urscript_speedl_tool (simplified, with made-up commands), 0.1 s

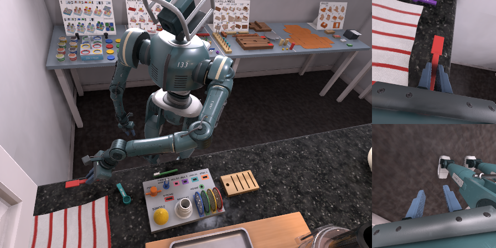R -273 1335 1042, 27 96 -3, 95 -28 -17, 40. L -293 830 405, -61 77 -20, -27 3 96, 13. Base. Camera 1814, 9 74 66, 99 -12 0

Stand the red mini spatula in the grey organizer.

right: speedl(in_tool([0.000, 0.000, 0.000, 0.00, 0.00, 0.00]), a=5)
right: rq_move(161)
left: speedl(in_tool([0.095, -0.036, -0.210, 0.29, -0.11, 0.57]), a=5)
left: rq_move(237)
set_base([0.000, 0.000, 0.00])
